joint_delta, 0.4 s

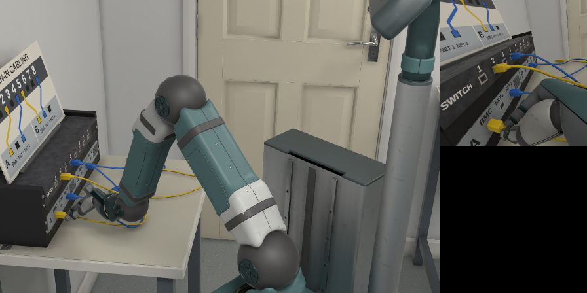R joints 91 38 118 -40 68, 85 -623 55, 55 -62 -56, -75 -66 0, 0, tips 15 38 125, 16 53 126, 6 44 70. Torso joints 595. Base. Camera 840 636 949, -64 -63 -44, -70 71 1

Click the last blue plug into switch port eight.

R492510481505502501t501515495i502484494m500500496 B500500500
